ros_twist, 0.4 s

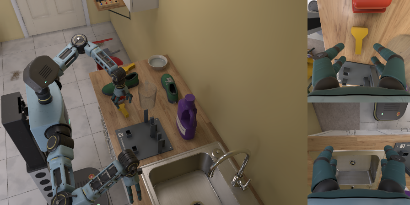R 325 -479 1118, 0 0 -100, 0 100 0, 112, tips 19 -66 131, 19 66 131, -19 66 131, -19 -66 131. L 450 120 1003, 2 -7 -100, 97 23 0, 65, tips 19 41 131, 19 -41 131, -19 -41 131, -19 40 131. Base. Camera 209 -1060 2325, 24 63 -74, 94 -35 1

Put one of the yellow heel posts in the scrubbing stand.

right_twist: {linear: {x: 0.000, y: 0.000, z: 0.000}, angular: {x: 0.00, y: 0.00, z: 0.00}}
right_gripper: {position: 0.112}
right_thumb: {thumb_x: 0.000, thumb_y: 0.000, thumb_z: 0.000}
right_index: {index_x: 0.000, index_y: 0.000, index_z: 0.000}
right_middle: {middle_x: 0.000, middle_y: 0.000, middle_z: 0.000}
right_ring: {ring_x: 0.000, ring_y: 0.000, ring_z: 0.000}
left_twist: {linear: {x: -0.005, y: 0.014, z: -0.024}, angular: {x: 0.00, y: 0.00, z: -0.03}}
left_gripper: {position: 0.065}
left_thumb: {thumb_x: 0.000, thumb_y: 0.000, thumb_z: 0.000}
left_index: {index_x: 0.000, index_y: 0.000, index_z: 0.000}
left_middle: {middle_x: 0.000, middle_y: 0.000, middle_z: 0.000}
left_ring: {ring_x: 0.000, ring_y: 0.000, ring_z: 0.000}
cmd_vel: {linear: {x: 0.000, y: 0.000}, angular: {z: 0.000}}
